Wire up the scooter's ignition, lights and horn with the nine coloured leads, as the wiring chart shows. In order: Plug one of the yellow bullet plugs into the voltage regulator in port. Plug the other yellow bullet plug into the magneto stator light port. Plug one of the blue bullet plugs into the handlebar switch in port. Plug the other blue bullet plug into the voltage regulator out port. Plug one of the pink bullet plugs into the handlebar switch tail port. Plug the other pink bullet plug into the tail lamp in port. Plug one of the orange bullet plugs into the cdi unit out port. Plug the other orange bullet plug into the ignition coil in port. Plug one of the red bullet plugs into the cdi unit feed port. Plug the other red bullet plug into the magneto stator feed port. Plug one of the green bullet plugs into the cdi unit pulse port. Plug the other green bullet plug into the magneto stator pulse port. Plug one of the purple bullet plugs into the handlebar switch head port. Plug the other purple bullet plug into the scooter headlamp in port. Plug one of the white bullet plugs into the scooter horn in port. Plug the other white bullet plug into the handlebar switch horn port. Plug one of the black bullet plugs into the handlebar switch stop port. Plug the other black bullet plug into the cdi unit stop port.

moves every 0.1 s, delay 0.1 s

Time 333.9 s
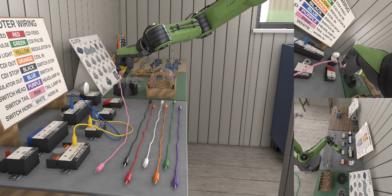C517 R473553508478591535419463545001t513535625i516558626m506545565r490542558e553510536

R475502497486509508500t502512496i501490497r500501499
R475502496486509508500t503513496i502488496m500500499
R475502496485509508500t503514495i502486495m500500498r500501498
R475502496485509508500t503515495i503485495
R475503496486509508500t502516494i502484494
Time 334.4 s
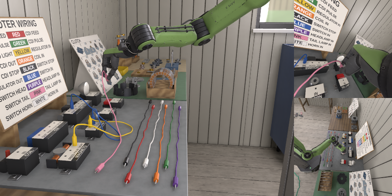C517 R459554505469594514434468568000t514536624i516558626m506545564r490543557e549516527

R475503497486509507500
R476504497486510507500
R476504496485510507500
R476505496485510506500
R476506497486509506500
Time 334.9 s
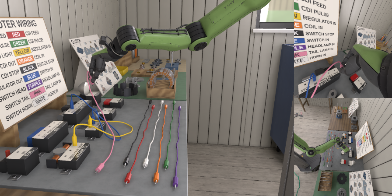C517 R445556502458591495451482585000t513536624i516558626m506545563r490543556e544519517

R479508497487509505500
R482510497488508504500
R488516498491503503500
R494523500495499502500
R499522501498498500500
